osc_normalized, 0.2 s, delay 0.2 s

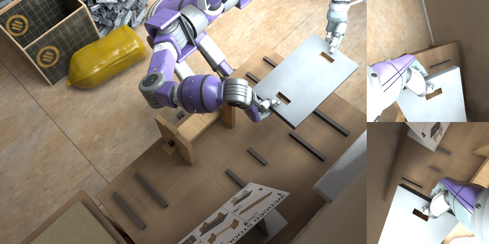R 589 -176 271, 21 89 -41, 0 -42 -91, 8, tips 18 32 124, 15 65 125, 7 45 62, -10 43 56. L 590 116 270, 37 -84 -39, 0 -42 91, 9, tips 18 -31 124, 17 -63 126, 7 -45 63, -10 -43 55. Base. Camera 895 -701 1332, -40 23 -89, 68 72 -12

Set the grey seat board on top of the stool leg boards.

[0.000, 0.000, 0.000, 0.000, 0.000, 0.000, 1.00, 0.000, 0.000, 0.000, 0.000, 0.000, 0.000, 0.000, 0.000, 0.000, 0.000, 0.000, 0.000, 0.000, 0.000, 0.000, 0.000, 0.000, 0.000, 1.00, 0.000, 0.000, 0.000, 0.000, 0.000, 0.000, 0.000, 0.000, 0.000, 0.000, 0.000, 0.000, -0.103, -0.151, -0.003]
